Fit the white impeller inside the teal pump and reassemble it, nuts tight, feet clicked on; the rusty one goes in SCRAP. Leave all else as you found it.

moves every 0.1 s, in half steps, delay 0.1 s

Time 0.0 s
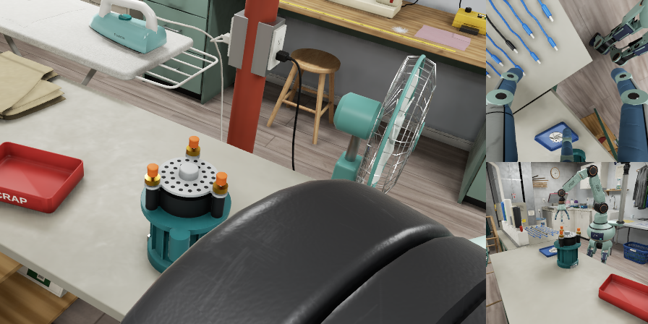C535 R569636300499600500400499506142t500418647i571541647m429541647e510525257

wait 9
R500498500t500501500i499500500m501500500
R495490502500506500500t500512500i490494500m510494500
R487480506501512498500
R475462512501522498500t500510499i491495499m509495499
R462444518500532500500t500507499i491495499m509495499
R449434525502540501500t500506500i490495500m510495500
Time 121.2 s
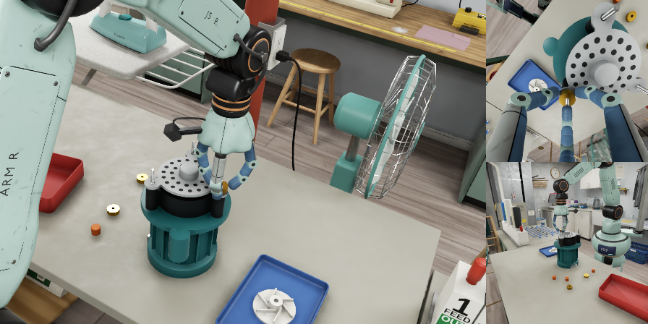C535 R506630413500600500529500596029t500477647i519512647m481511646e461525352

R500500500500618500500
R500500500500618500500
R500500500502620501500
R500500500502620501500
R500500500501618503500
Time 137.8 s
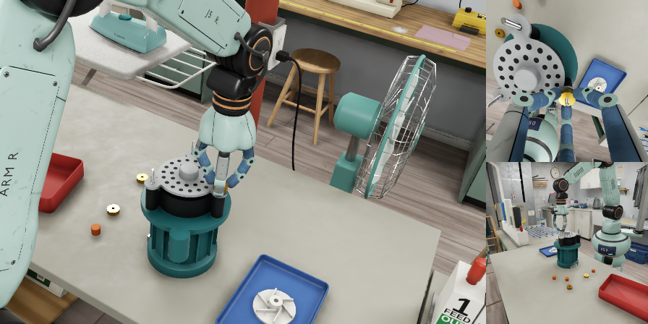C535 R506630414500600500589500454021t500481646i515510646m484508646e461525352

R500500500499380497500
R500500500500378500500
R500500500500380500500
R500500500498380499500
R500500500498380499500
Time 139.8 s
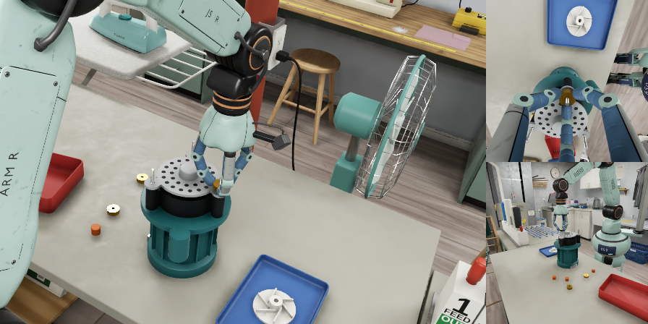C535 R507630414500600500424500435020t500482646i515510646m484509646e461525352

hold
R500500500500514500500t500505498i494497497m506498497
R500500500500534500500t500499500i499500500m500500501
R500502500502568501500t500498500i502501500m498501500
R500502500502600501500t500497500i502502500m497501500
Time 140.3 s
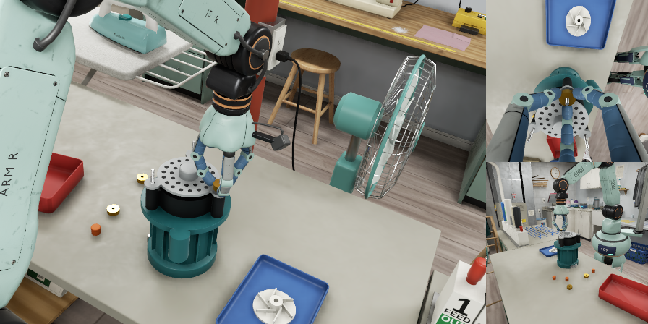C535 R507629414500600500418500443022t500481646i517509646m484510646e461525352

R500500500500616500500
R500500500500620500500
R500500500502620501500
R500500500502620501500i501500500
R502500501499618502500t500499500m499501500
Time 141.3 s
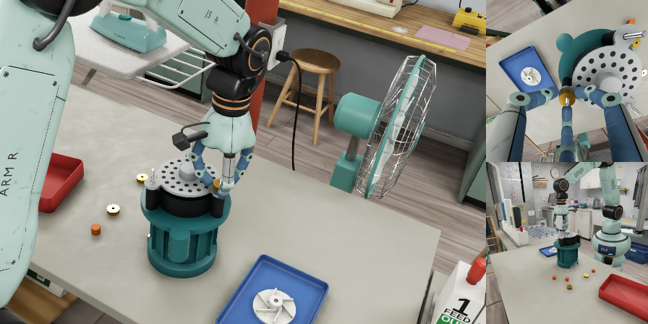C535 R506630414500600500496500600030t500477646i519511646m480512646e461525352

R500500500502618501500
R500500500502618501500
R498500499500620500500
R500500500499618502500
R500500500502618501500
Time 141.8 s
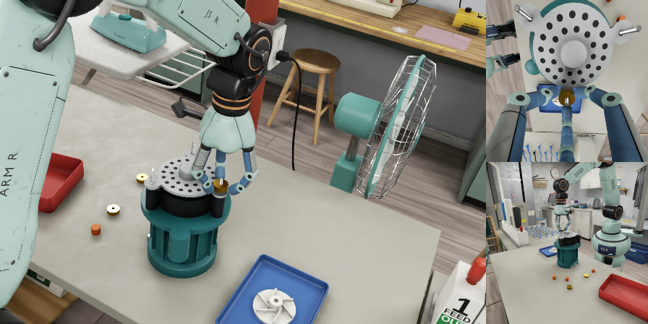C535 R507630414500600500587500549030t500477646i519511646m480512646e461525352

R500500500502618501500
R500500500500620500500
R500500500500618500500
R500500500502618501500
R500500500502618501500
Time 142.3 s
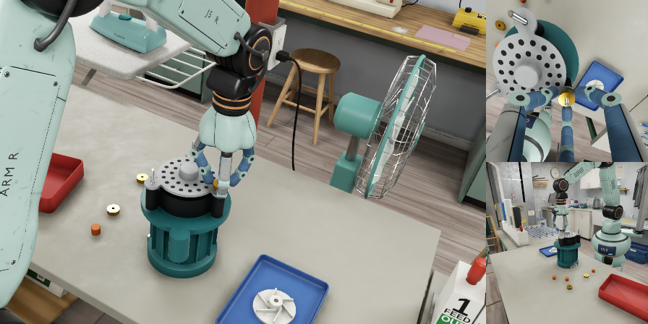C535 R507630414500600500582500443030t500477646i519511646m480512646e461525352

R500500500500618500500
R500500500500618500500
R500500500502618501500
R500500500502612501500
R500500500500570500500
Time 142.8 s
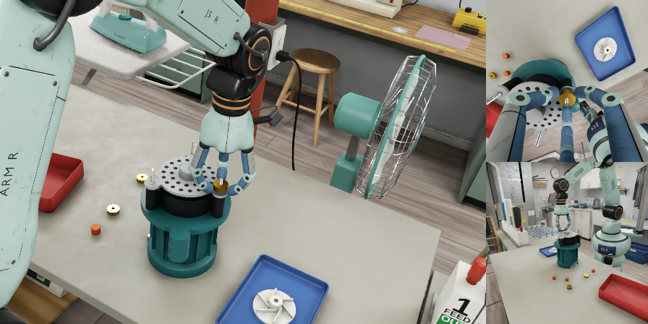C535 R507630414500600500498500400030t500477646i519511646m480512646e461525352

R500500500500526500500
hold
hold
R500500500500496500500t500504500i496498500m504498500
R500500500500494500500
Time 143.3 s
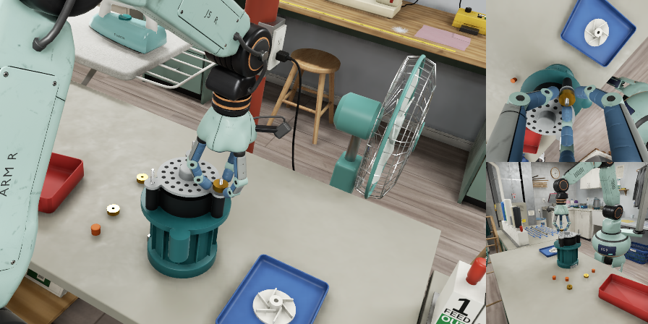C535 R507630414500600500456500410030t500477646i519511646m480512646e461525352

R500500500500490500500t500504500
R500500500500480500500t500504500i501500500m504498500
R500500500500444500500t500501499i498498499m502499499
R500500500498404499500t500504498i492495497m506496497
R500500500498384499500t500508496i488493494m511494494
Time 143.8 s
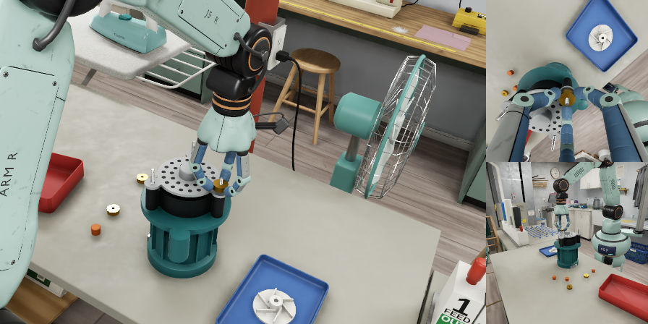C535 R507630414500600500478500403023t500481647i518510647m483510647e461525352

R500500500500380500500t500509496i488493494m512494494
R498498499500380500500
R498498499500380500500m512495494
R500498500500380500500
R500498500501382498500
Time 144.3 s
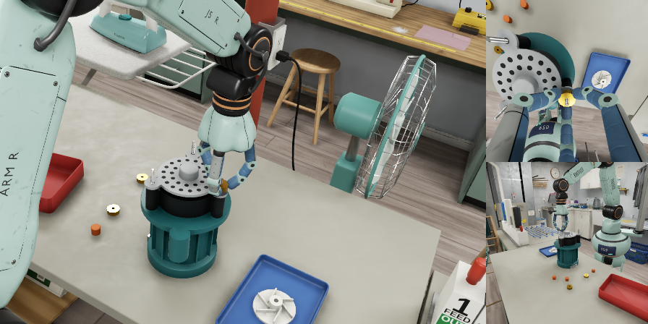C535 R507630414500600500577500436021t500482646i516509646m484509646e461525352

R500498500499380497500
R500498500498380499500
R500498500500380500500
R501498498500380500500
R500498500498380499500
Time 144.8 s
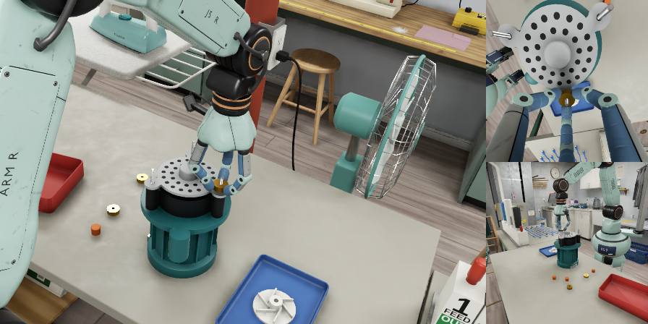C535 R506630414500600500595500531020t500482646i516509646m483509646e461525352

R500498500498382499500
R500498500500380500500
R500498500500380500500
R502498501501380498500
R502498501501380498500
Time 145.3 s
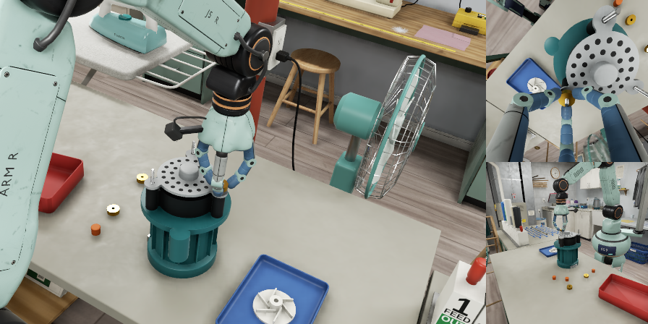C535 R506630414500600500515500599020t500482646i516509646m484509646e461525352

R500498500500380500500
R502498501498380499500
R502498501499380497500
R499498502501380498500
R499498502500378500500
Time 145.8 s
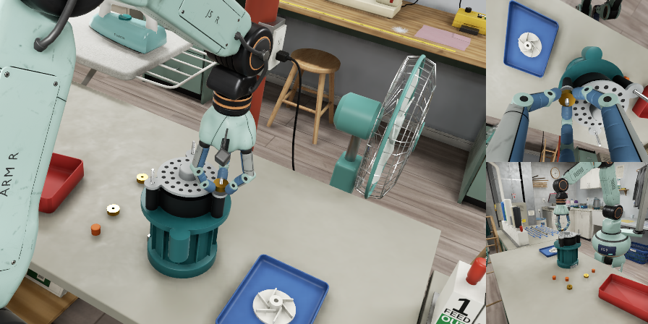C535 R507629414500600500418500557020t500482646i516509646m484509646e461525352

R500498500500378500500
R500498500501380498500
R500498500501388498500i488496495
R500498500498430499500
R500498500500474500500
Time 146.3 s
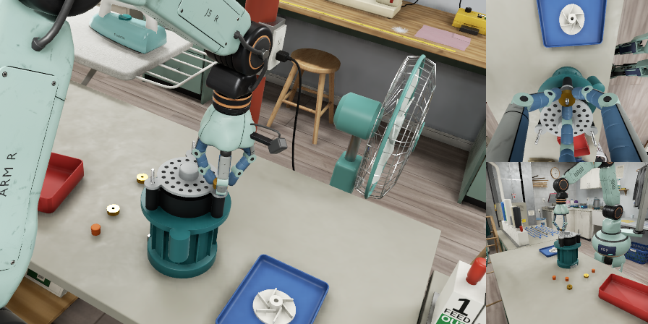C535 R507629414500600500418500443020t500482646i516508646m484509646e460525352

R500500500500496500500t500506497i490496495m510495495
Rt500505498i492497496m508496496
R500498500
R500488500
R498478499i492497497
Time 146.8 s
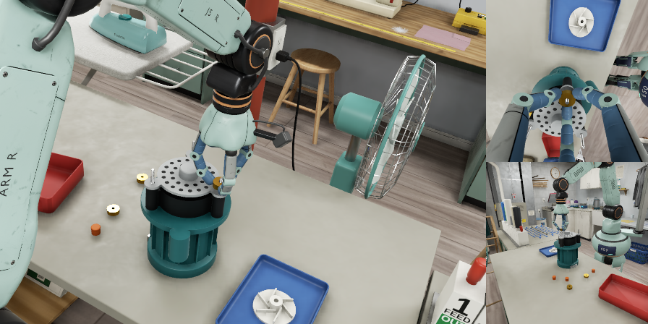C535 R507629414500600500425500434021t500482646i516509646m483509646e461525352

R498468499
R501464504500502500500
R500470530500506500500
R497480558500512500500
R498490586500516500500
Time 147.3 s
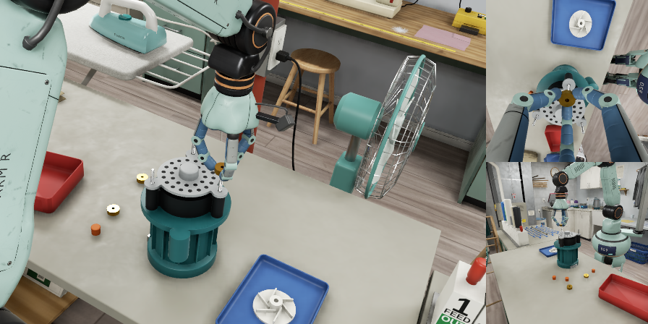C535 R507621416500600500424500436021t500482646i516509646m484509646e460524351

R499496601500518500500t500506498i491496496m510496496
R497500605500518500500t500507497i489495495m511495495
R497502605502518501500t500508496i488494494m512494494
R497506605502520501500
R498514603502520501500t500507497
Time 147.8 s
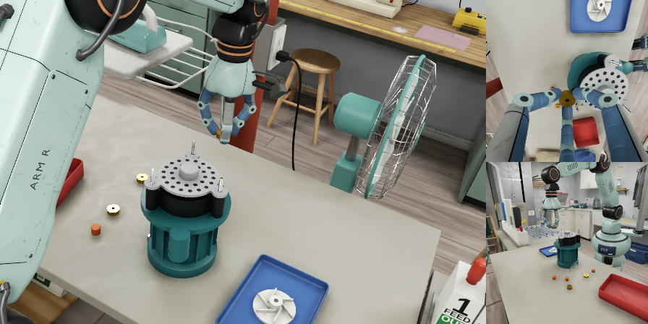C535 R506620442500600499414500449021t500482646i516509646m484510646e466535368

R499532595502522501500
R499554582502524501500
R498578561502524501500
R499592538503522499500
R500600517503520499500
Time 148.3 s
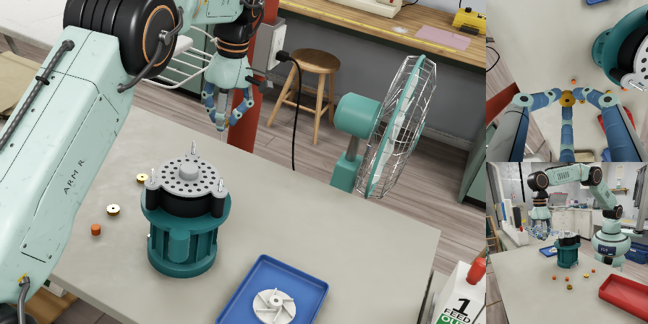C535 R506631465500600499405499468020t500482645i516509646m484510646e471555387

R500602506502520501500
R500604500502520501500
R500604500501518498500
R500602500500516500500
R499596502502516501500
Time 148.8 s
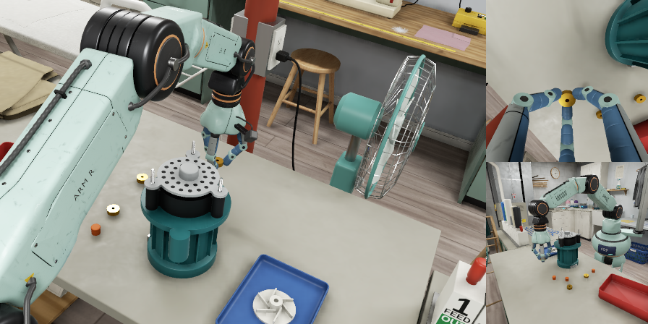C535 R506660467500600499401500486020t500482646i516509646m484510646e473566393

R502580501502514501500
R500560500501510498500i488495495m513494494
R500538500501506498500t500506498i490497496m511495495
R500520500t500504499i492498497m509496496
R500508500
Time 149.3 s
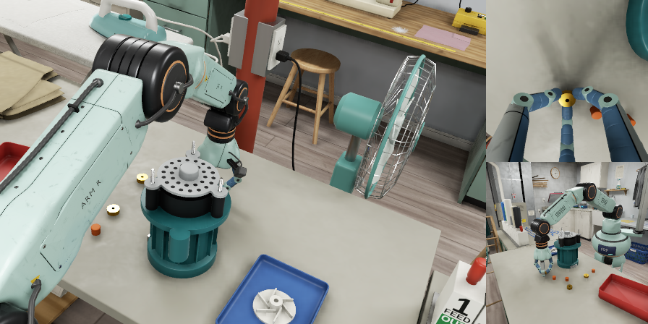C535 R506679467500600500400500497021t500482646i516509646m484510646e475575397

hold
Rt500505498
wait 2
R501500498
R503502499
R502506501
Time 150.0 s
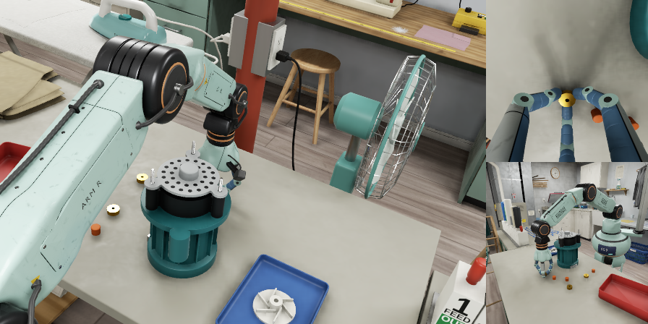C535 R506680467500600500400500497021t500482646i516510646m484510646e475576397

R500508500
R500498500t500505498i490496496m510495496
R500498500i491496496
Rm511495495
hold
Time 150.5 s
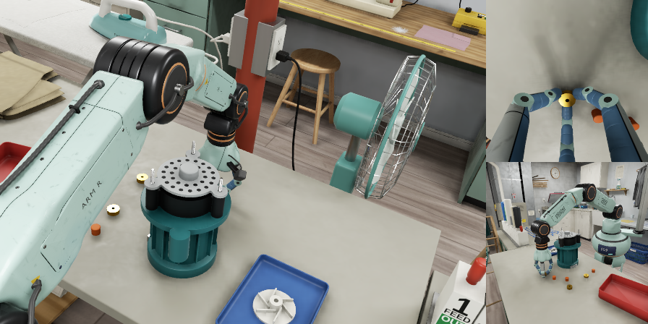C535 R506680467500600500400500497021t500482646i516510646m483510646e475576397

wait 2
Rt500503499i495498498m506497498
Rt500501500i499500500m501500500
Rt500498500i502501500m498501500
Rt500496500i503502500m497502500
Rt500490500i508505500m492504500
